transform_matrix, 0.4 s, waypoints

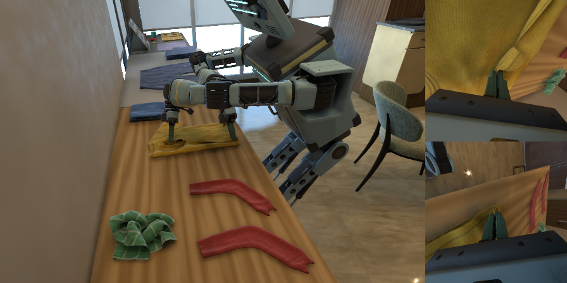R 307 48 825, -1 74 -67, 0 67 74, 4. L 577 -9 826, 20 50 -84, -5 86 50, 2. Base. Camera 583 987 1445, -16 -82 -55, -98 21 -4
right matrix: -1.000 0.000 -0.012 0.307 -0.009 0.671 0.742 0.048 0.008 0.742 -0.671 0.825; gripper: 0.004
left matrix: -0.979 -0.054 0.197 0.577 0.053 0.864 0.500 -0.009 -0.198 0.500 -0.843 0.826; gripper: 0.002
base: 0.000 0.000 0.000

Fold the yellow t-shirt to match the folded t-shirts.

right matrix: -1.000 0.000 -0.012 0.307 -0.009 0.671 0.741 0.048 0.008 0.741 -0.671 0.825; gripper: 0.016
left matrix: -0.979 -0.054 0.197 0.577 0.053 0.865 0.499 -0.009 -0.198 0.499 -0.844 0.826; gripper: 0.016
